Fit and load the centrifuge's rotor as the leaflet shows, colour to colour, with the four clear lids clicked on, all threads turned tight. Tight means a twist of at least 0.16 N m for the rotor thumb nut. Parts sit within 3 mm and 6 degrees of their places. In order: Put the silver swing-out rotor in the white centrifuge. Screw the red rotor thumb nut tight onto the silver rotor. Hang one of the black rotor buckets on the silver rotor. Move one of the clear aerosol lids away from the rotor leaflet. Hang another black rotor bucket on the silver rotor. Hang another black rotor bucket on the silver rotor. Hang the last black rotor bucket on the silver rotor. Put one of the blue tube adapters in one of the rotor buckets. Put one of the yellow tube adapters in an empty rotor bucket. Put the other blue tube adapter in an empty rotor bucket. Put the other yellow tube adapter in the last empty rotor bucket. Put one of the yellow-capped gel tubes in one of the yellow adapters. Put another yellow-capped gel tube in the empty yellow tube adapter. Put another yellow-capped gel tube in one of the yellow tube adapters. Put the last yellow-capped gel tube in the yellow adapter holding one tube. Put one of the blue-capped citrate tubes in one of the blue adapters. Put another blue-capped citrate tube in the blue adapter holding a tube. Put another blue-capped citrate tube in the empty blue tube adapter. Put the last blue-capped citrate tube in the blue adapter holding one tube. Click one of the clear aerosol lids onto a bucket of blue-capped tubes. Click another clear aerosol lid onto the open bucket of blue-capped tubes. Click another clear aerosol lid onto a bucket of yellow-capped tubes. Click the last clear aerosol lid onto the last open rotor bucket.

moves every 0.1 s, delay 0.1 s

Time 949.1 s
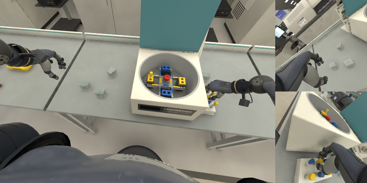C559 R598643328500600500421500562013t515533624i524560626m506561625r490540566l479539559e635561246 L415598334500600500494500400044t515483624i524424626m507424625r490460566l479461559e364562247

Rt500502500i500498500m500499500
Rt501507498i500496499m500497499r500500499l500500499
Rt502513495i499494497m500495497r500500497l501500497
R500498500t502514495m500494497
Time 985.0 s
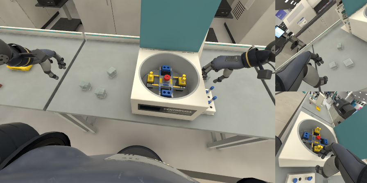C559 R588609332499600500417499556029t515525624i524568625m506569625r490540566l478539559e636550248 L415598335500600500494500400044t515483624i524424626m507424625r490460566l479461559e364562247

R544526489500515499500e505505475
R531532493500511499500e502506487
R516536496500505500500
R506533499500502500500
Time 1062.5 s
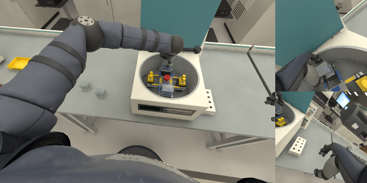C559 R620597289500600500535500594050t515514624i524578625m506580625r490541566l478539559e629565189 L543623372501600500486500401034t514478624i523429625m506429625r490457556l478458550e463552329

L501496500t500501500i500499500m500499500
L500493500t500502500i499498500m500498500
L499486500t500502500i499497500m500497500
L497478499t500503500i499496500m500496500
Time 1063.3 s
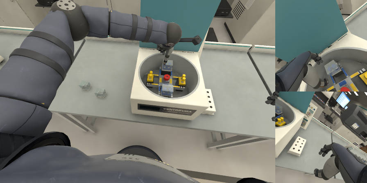C559 R620597289500600500535500593050t515514624i524578625m506580625r490541566l478539559e629565189 L535609370501600500485501401058t514490624i523418625m506417625r490459559l478460554e455543330

L448489485499503500500r500500504l500500503e447488497
L447496485r500500502l500500502e447490493
L447503485500501501500r500500502
L447508485500501501500r500500502l501500501
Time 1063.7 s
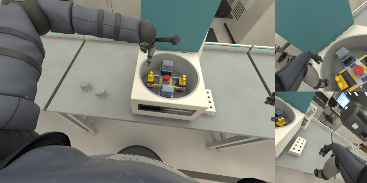C559 R620597289500600500535500594050t515514624i524578625m506580625r490541566l478539559e629565189 L513606364501600500482501402059t515491624i523417625m506416625r490460564l478460558e432538329

L448511486l501500501
L448513486e451504480
L449515486
L450516486l500501501
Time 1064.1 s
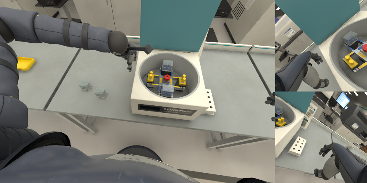C559 R620597289500600500535500593050t515514624i524578625m506580625r490541566l478539559e629565189 L490610357501600501481501402059t515491624i523417625m506416625r490460566l479460559e410540322

L450517486
L450517486e457509466
L450519486e460508463
L451521488
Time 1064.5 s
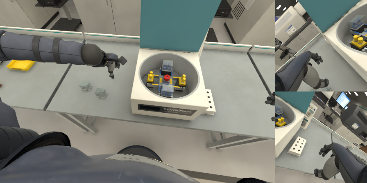C559 R620597289500600500535500594050t515514624i524578625m506580625r490541566l478539559e629565189 L468618351501600500481501402059t515491624i523417625m506416625r490460566l479461560e390545309

L452524489
L455527490
L462530493
L471532496
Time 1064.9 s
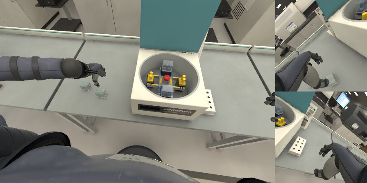C559 R620598289500600500535500594050t515514624i524578625m506580625r490541566l478539559e629565189 L446631346501600500481500402059t515491624i523417625m506416625r490460566l479461560e374552289

L484529498500499501500
L496523499
L501514500
L501506501
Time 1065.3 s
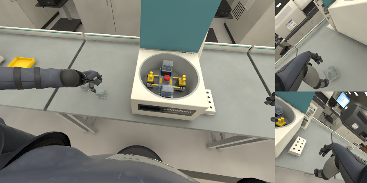C559 R620598289500600500535500593050t515514624i524578625m506580625r490541566l478539559e629565189 L442641345500600500482500402059t515491624i523417625m506416625r490460566l479461560e374554288

hold
hold
hold
L500500500
L500502499
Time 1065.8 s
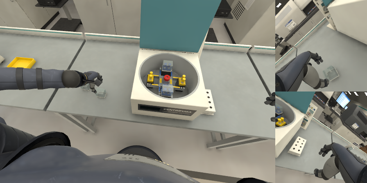C559 R620598289500600500535500593050t515514624i524578625m506580625r490541566l478539559e629565189 L442642346500600500482500402059t515491624i523417625m506416625r490460566l479461560e374554289

L499511498
L499521498
L499524499
L499521500
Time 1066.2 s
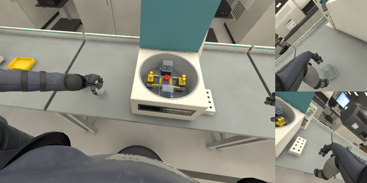C559 R620598289500600500535500594050t515514624i524578625m506580625r490541566l478539559e629565189 L442648345500600500482500402059t515491624i523417625m506416625r490460566l479461560e375556290

L500516500
L500512500
L500507500
L500503500
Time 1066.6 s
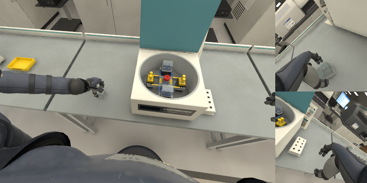C559 R620598289500600500535500594050t515514624i524578625m506580625r490541566l478539559e629565189 L441655345500600500482500402059t515491624i523417625m506416625r490460566l479461560e377559293

L500501500
hold
hold
L500501500t500495500i500504500m500504500
L500502500t500488500i500512500m500512500
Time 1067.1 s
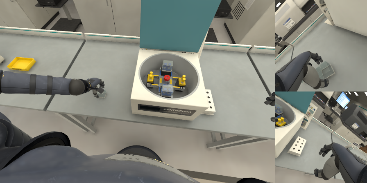C559 R620598289500600500535500594050t515514624i524578625m506580625r490541566l478539559e629565189 L441655345500600500482500402059t515491624i523417625m506416625r490460566l479461560e377560293

Lt500488500m500512500
Lt500489500i500512500m500512500
Lt500491500i500505500m500505500
Lt500497499i500502499m500501499
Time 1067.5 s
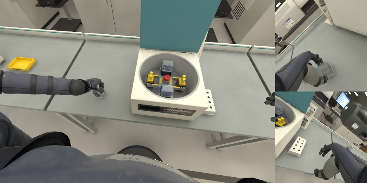C559 R620598289500600500535500594050t515514624i524578625m506580625r490541566l478539559e629565189 L442656345500600500482500402037t515481625i523429626m506429626r490460566l479461560e377560293

L500500500499500500500t501488497i500504498m500504498r500500498l500499498
Lt502481495i499509498m500509497r500500497l501500497
L500500500t502480495i499510498m499510497r500500497l501499497
Lt502479495i499512498m499512497r500500497l501499497
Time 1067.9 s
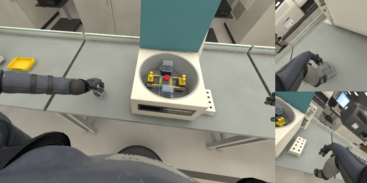C559 R620598289500600500535500594050t515514624i524578625m506580625r490541566l478539559e629565189 L442656345500600499482499402035t515479624i524429625m507428625r490460564l479461557e378560293

L500498500r500500497
L500491500r500500497l500500498
L500481500r500500497l500500498
L501470499
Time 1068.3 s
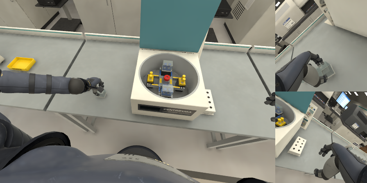C559 R620598289500600500535500594050t515514624i524578625m506580625r490541566l478539559e629565189 L442653345500600499482499402035t515479624i524429626m506429626r490460560l479460554e377559293

L502461499500501500500r500499497l500499498
L510455499500504500500
L519453499500508500500
L528456497500511500500m500511496r500499499l500499499
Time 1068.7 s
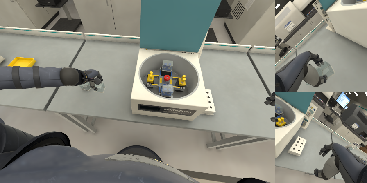C559 R620598289500600500535500593050t515514624i524578625m506580625r490541566l478539559e629565189 L445635345500600500478500402035t515479624i524429626m506429626r490459557l478459552e374554288

Re500501500 L535460497500514500500e507488512
L540463497500516500500e511486519
L541465496500516500500r499499499e514484522
L543468496500517500500
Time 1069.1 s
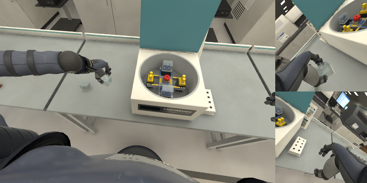C559 R620598289500600500535500594050t515514624i524578625m506580625r490541566l478539559e629565189 L460618343500600500457500409035t515479624i524430626m507429625r490458557l478458551e376549292

L544469497500517500500
L545471498499517500500
L546472499500518500500
L548475501500518499500e531481527
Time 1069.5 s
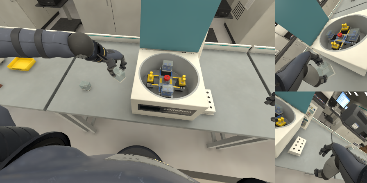C559 R620598289500600500535500593050t515514624i524578625m506580625r490541566l478539559e629565189 L480605342499600499435499424035t515479624i524430626m507429625r489457556l478458551e385542303

L550479503500517499500
L551485505500517500500
L552491506500518500500
L553497506500518499500e546497525
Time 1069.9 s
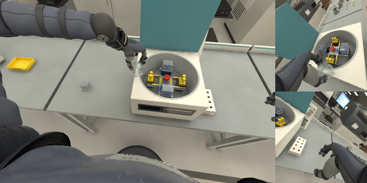C559 R620597289500600500535500593050t515514624i524578625m506580625r490541566l478539559e629565189 L502596344499600500417499444035t515479624i524430626m507429625r489457556l478458551e401534316

L553500505500518499500e547499522
L553501504500518499500e549505520
L554503503500518499500e549510517
L553504502501518499500e550514514
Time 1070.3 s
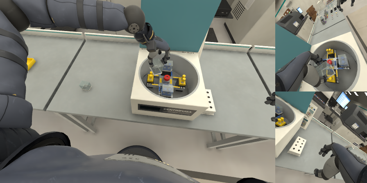C559 R620597289500600500535500594050t515514624i524578625m506580625r490541566l478539559e629565189 L525596345499600499405499469035t515479624i524430626m507429625r489457556l478458551e422534326

L553505502501519500500e552519511
L553506503500519500500e554520507
L552508503500518499500e556522503
L546512502501516499500e550521498
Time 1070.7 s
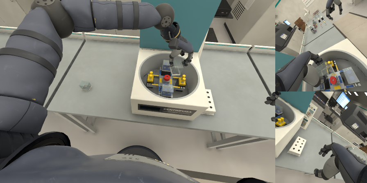C559 R620598289500600500535500593050t515514624i524578625m506580625r490541566l478539559e629565189 L552600346499600499400499500035t515479624i524430626m507429625r489457556l478458551e451545331

L538516502501513500500
L522518501501508500500
L506519501
L498513501
